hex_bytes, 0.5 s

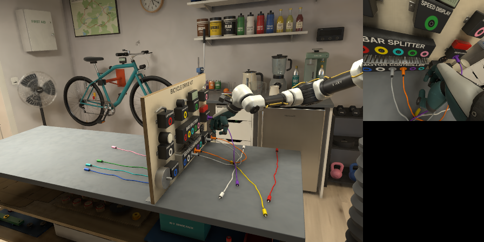R 146 415 1127, -16 96 -21, -59 7 81, 12, tips 17 28 106, 18 66 108, 6 44 74, -10 40 66, -21 39 60. Base. Camera 560, -2 29 96, 100 5 0

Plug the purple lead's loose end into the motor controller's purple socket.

8A66F8954A0282240DE01800800800800800800800800800800800800800800800800800800
